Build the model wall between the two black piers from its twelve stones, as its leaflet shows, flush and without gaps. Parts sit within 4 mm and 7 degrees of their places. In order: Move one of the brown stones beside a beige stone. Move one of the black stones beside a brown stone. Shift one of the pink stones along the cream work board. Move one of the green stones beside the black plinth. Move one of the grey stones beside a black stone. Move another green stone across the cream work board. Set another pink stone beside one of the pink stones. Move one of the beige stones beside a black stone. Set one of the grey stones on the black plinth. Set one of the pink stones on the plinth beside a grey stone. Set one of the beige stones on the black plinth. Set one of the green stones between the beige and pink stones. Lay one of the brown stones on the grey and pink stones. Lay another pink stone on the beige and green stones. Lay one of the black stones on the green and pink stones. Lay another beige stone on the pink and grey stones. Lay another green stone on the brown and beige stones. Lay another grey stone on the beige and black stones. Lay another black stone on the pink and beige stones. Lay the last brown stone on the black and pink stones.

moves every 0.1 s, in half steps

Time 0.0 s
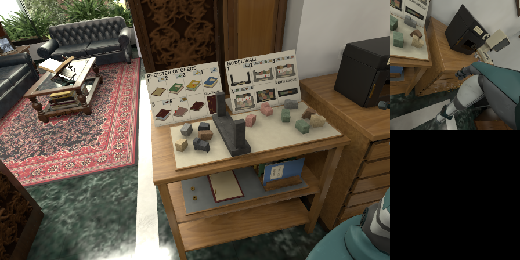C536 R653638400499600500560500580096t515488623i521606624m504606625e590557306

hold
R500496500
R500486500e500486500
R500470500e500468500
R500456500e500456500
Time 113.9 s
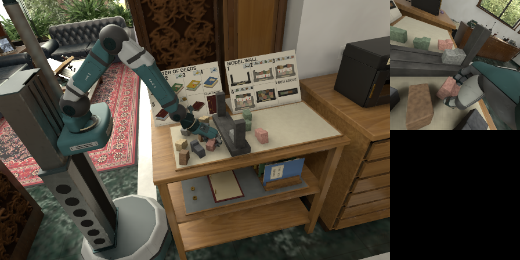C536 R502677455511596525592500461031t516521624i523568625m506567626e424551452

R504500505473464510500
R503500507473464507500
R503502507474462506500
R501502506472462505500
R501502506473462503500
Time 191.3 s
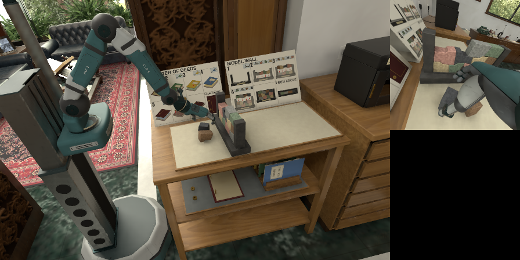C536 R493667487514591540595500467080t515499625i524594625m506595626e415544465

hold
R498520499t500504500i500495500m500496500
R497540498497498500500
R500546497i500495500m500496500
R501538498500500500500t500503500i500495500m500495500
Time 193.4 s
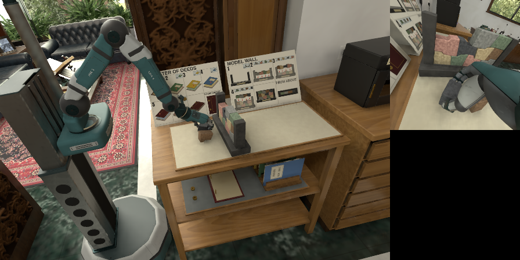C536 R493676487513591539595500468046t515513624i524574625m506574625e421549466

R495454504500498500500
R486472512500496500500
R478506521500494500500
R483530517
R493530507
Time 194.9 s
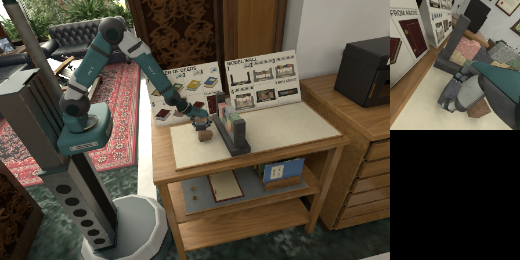C536 R489676491501598520600500497047t516512625i524574625m506574626e419548469

R499502504472460497500t499507499i499497499
R499502504472462497500
R498502506473460493500m500497499
R498502506474460491500t499506500i500497500
R498502506475462490500
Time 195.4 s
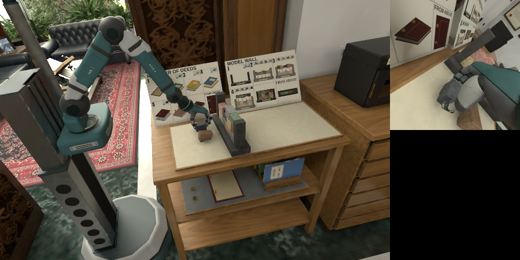C536 R489676492502600495595500532047t515512624i524574625m507574626e419548470

R497504505475462487500
R495504504476462485500t500506500
R494504505474462484500
R494504505476462483500
R495504504476464478500
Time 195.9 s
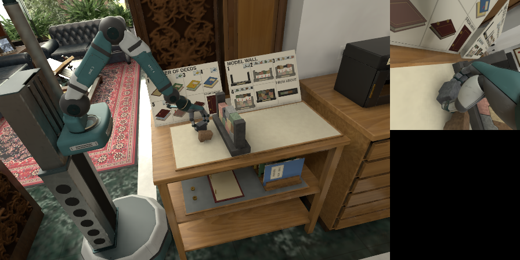C536 R489677492522594474576500565048t515511624i524574626m507574625e418548472

R493506503477466477500
R493506503477468474500
R493506503476468471500
R494506501479472471500
R497504500488484479500
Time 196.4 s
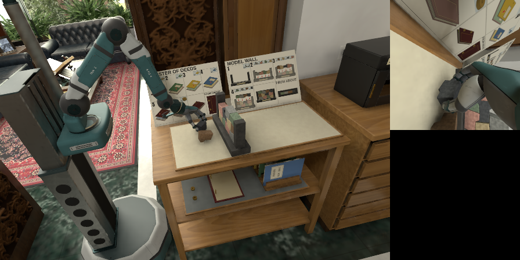C536 R488677492549581467556500583048t514511624i524574626m507574625e420550474

R497502500
Rt502507500
R500502500500500500500
hold
hold
Rt502505500i500498500m500498500
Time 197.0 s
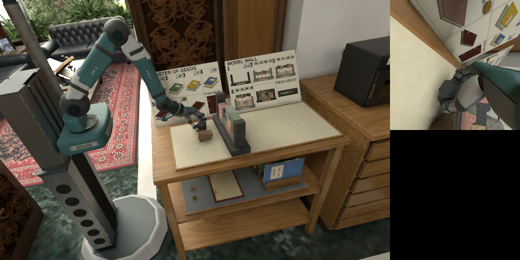C536 R488677492555576467552500586048t514511624i524574626m507574625e420551475

R500500500t501502500i500499500m500499500
R500496500t500499500i500501500m500501500
R500490500502502501500t500497500i500503500m500503500
R503474500508508503500t500495500i500505500m500505500
R503460500517514504500t500491500i500514500m500514500
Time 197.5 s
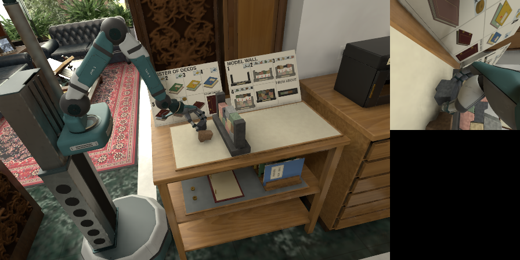C536 R488674492553578468555498584057t514507625i524579626m507579626e419549474

R504460498529528511500t501496500i500511500m500512500
R505468496543540516500t501500500m500507500
R507472493555552519500
R506474492562558520500
R505476489565562522500
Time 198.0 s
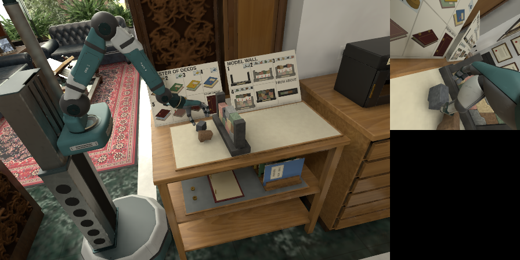C536 R489666492530595490585478548068t515505625i524588626m507588626e413543470

R505478489568564521500
R504480488568566521500
R502482487568564519500
R501490488564562516500
R503502490560556516500
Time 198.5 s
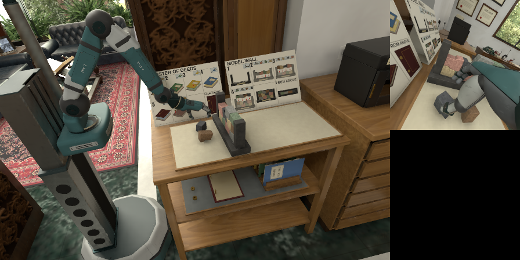C536 R489662491520592534597486482068t515505625i524588626m507588626e411541466

R501516491551550514500
R499524492543540511500
R498522496527524507500
R500516497510510503500
hold
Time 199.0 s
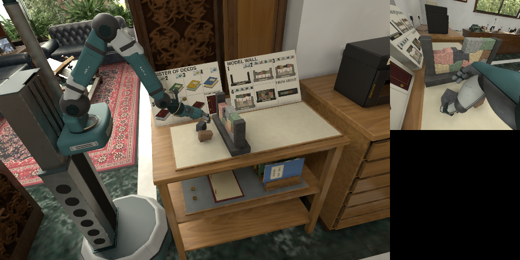C536 R489666491524582552590501457068t515505625i524588626m507588626e415544466

hold
hold
R501522498t500505500i500496500m500495500
R501542498
R501548498t500505500m500495500
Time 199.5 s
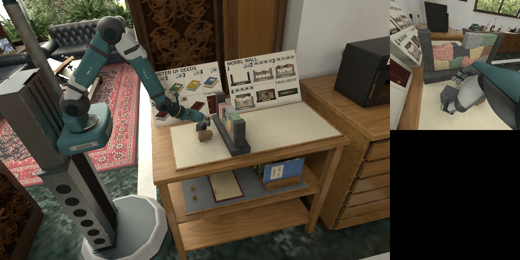C536 R489672490524582551590500457060t515509625i524585626m507584626e418547467

R500538500t500504500i500496500m500494500
R500522500t500504500i500496500m500494500
Rt500504500i500495500m500494500
Rt500504500i500495500m500494500
Rt500504500i500494500m500494500
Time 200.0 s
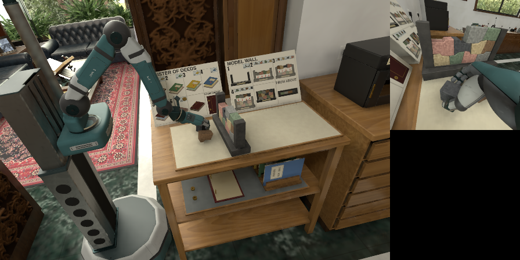C536 R489676490524582551590500457046t515515625i524578626m507575626e422551468

Rt500504500i500494500m500494500
Rt500504500i500494500m500494500
Rt500504500i500494500m500494500
Rt500505500i500494500m500493500
Rt500505500i500493500m500499499
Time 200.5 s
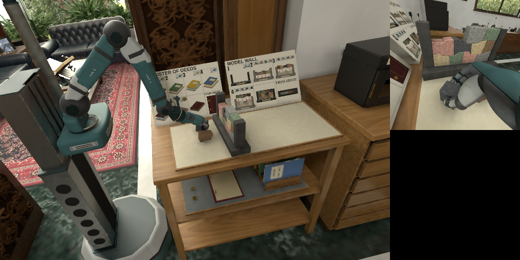C536 R489676490524582551590500457033t515519625i524569626m507567627e422551468

Rt500500499i500496500
Rt500505499i499497499m500496498
Rt500509498i499496498m500493498
Rt501513498i499495498m499493498
hold
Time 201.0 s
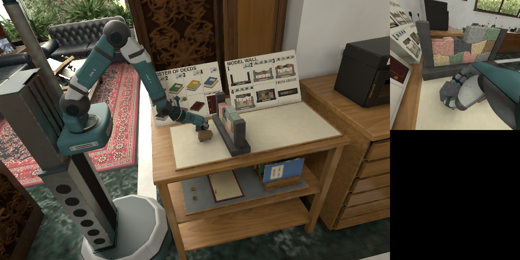C536 R489676490524582551590500457032t515520624i524567625m507566625e422551468

hold
hold
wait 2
R500500500497498500500
R502500501487490505500
R503500502476478510500
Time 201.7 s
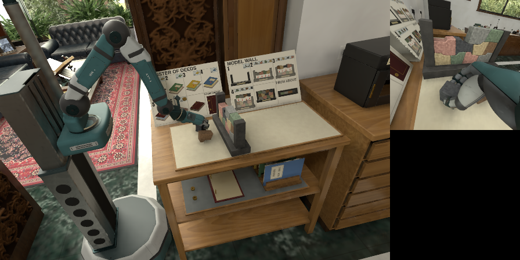C536 R489676490522584549591500460032t516520624i524568625m506566625e422550468

R504498505469472512500
R505500506469468510500
R504500508470466508500
R503500507469466505500
R501500506470464504500
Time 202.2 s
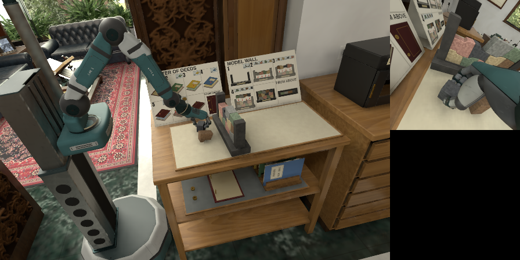C536 R490676491503597525599500490032t516520624i524568625m506566625e419548468

R501500506472464502500t499511498
R503502507473464500500
R503502507474464499500
R501502506473462496500
R498502506475462494500
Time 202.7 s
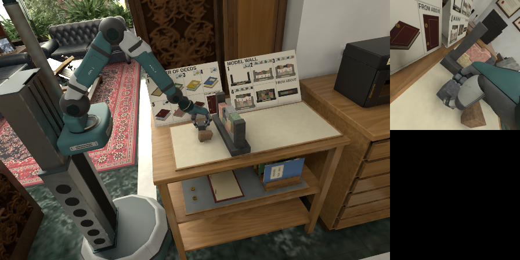C536 R490676491500600501597500523032t516520624i524568625m506566625e419548469

R497502505476462493500
R498498506477466491500
R502472504486478495500
R509440501496494499500t499512498
R524406497504506501500
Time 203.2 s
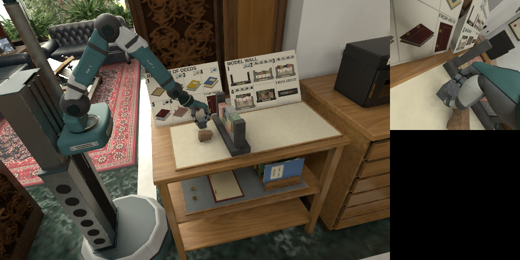C536 R491669492505599489591500541032t515520624i524568625m506566625e415545470

R538386495507514500500
R552380495510518503500
R562384500509518504500
R576402510509516504500
R591424521509514504500
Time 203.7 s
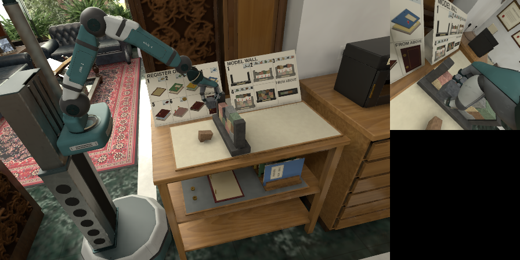C536 R506641493501600497596500528031t514520624i524568625m506566625e407538466

R594466530508508503500
R582498534504504501500
R550512523
R517510510
hold
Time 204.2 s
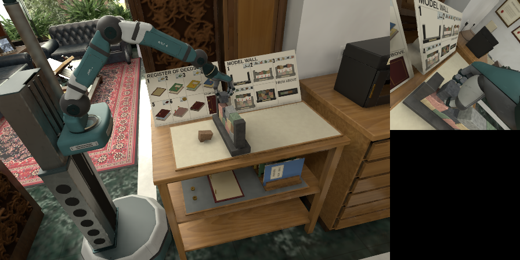C536 R520640499499600499597501525031t514520624i524568625m506566625e417546469

R497502500
hold
R500500500
R500500500
R499506504498498499500
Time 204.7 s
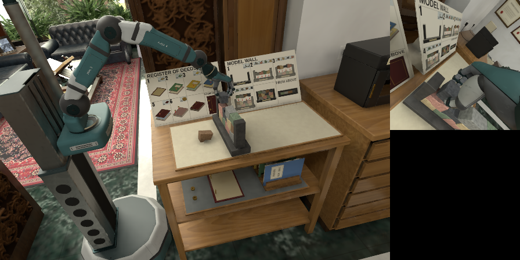C536 R520640499500600500597500525031t514520624i524568625m506566625e417547469

R499514509498496499500
R497518510
R499516509500498500500
R499514504
R499510502
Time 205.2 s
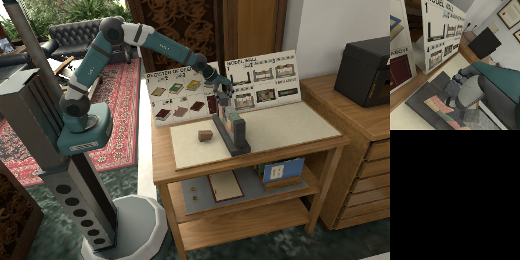C536 R520644501500600499596500527031t514520624i524568625m506566625e419548470

R499508502
R500506500
hold
R500502500
hold
Rt501511498m500493498
Rt501508499i499496500m500495499
Rt500503500i500499500m500498500
R500500500t500499500i500501500m500501500
R500498500t500497500i500503500m500503500
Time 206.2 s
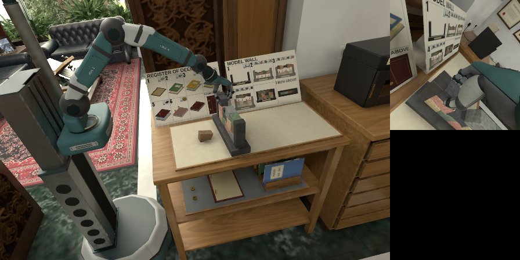C536 R520646501500600499596500527034t514519625i524569625m506567626e419549471

R498490499t500495500i500505500m500505500
R498472496t501484499i500517499m500520499
R496456492t501475500i500527500m500527500
R482452484500500497500t501477499i500525500m500529499
R465460477499498494500
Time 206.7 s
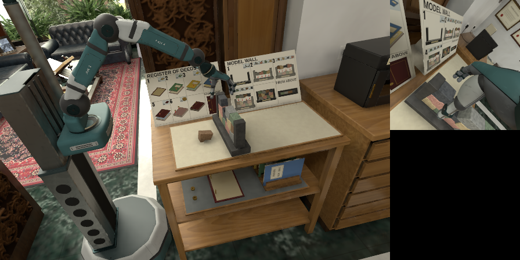C536 R518638499501600499596499527086t515494625i524596626m506595626e415545469

R448476470499496484500i500506500
R437496465499496474500i500504500
R434516458500496466500
R437532450498496462500
R445550443493498473500
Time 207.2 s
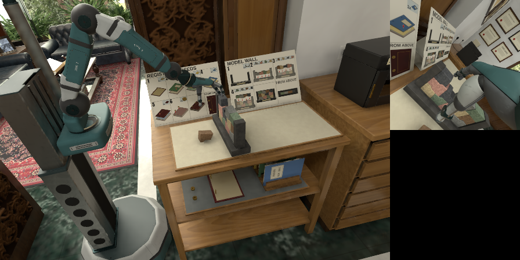C536 R503639488528596498591474531096t515490624i524602626m506604625e401535464

R456562441487498494500
R468574441482498522500
R476582441480498542500
R483586451483498537500
R487582466489498522500
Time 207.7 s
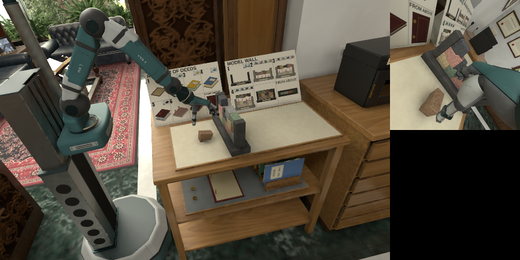C536 R495660474509598484594497535096t515490624i524602626m506604625e408538462

R493558483
R497528493498500503500
R500508497
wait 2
R500500500
R500504500t500508501i500498500m500494501
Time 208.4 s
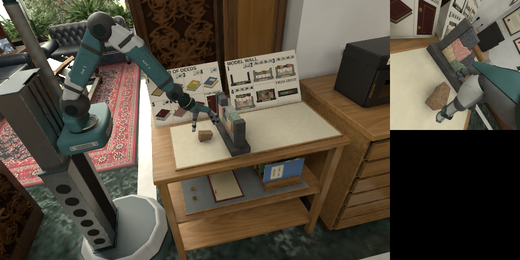C536 R494666473506598483594500535096t515490624i524602626m506604625e413542462

R501526498502502501500i500498500
R502548497504506501500i500499499m500495500
R501556498t500504500m500496500
R500546500t500504500i500504498m500496500
R498526499500500500500t500504500i500504498m500495500
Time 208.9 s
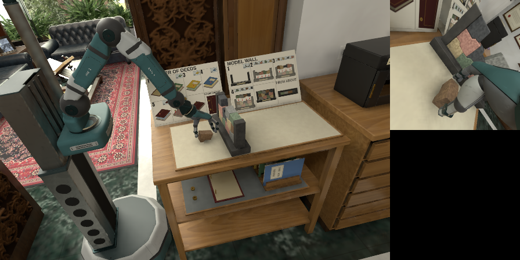C536 R494675472505599485595500532082t516499625i523595627m506596625e420548462

Rt500504500i500509498m500495500
R500500500t500504500m500495500
Rt500504500m500495500
Rt500504500m500495500
Rt500504500m500495500
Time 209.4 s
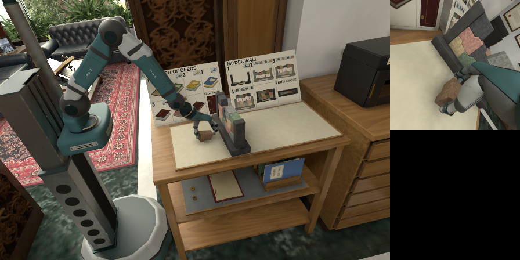C536 R494677472505599485595500532075t516505625i523602626m506588625e421548462

Rt500499500m500495500
Rt500499500m501500500
Rt500504500i501500500m500499499
Rt500509500i500498501m500497499
Rt500511500i500497501m500495499
hold
Rt500509500i500497501m500493500
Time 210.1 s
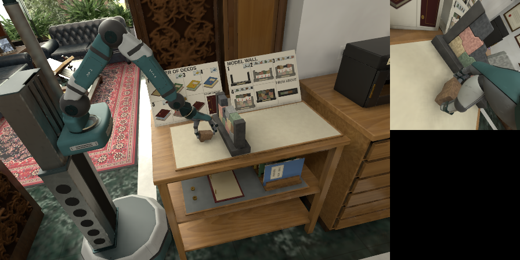C536 R494677472505599485595500532069t516508625i524599626m506586625e421548462

hold
R500500500494492498500t499506500i500499500m500494500
R499502502485478494500t499505500i500501500m500495500
R497504505478470489500t499504500i500503499m500496499
R494504505476466488500t499503500
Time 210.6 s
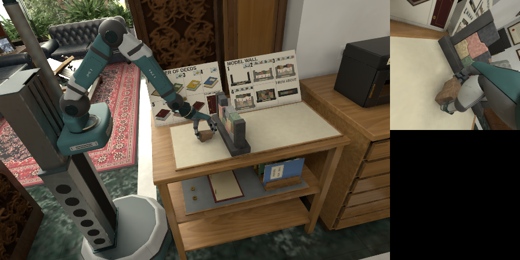C536 R494677472512597477590500544068t516508625i523596627m506587626e421549463

R495504504476468485500m500495499
R496504502477470484500
R495504504477470481500
R493504503477470481500t500503500m500496500
R493506503476472478500
